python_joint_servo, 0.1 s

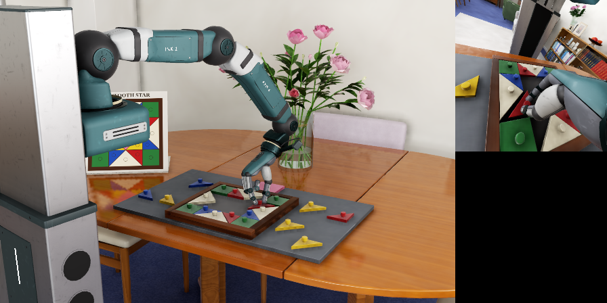R joints 7 84 56 80 -154, 523 -86 748, -12 -25 -96, -89 46 -1, 4, tips 15 32 124, 16 58 126, 7 43 70. Torso joints 703. Base. Camera -628 -1034 1338, 70 65 -29, 68 -73 -1
arm.servo_j([0.124, 1.464, 0.972, 1.393, -2.695])
arm.gripper.move(0.004)
arm.move_thumb(0.015, 0.032, 0.124)
arm.move_index(0.016, 0.058, 0.126)
arm.move_middle(0.007, 0.043, 0.070)
torso.move(0.703)
base.move(0.000, 0.000, 0.000)

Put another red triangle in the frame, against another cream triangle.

arm.servo_j([0.141, 1.480, 0.930, 1.413, -2.715])
arm.gripper.move(0.000)
arm.move_thumb(0.016, 0.035, 0.124)
arm.move_index(0.017, 0.055, 0.125)
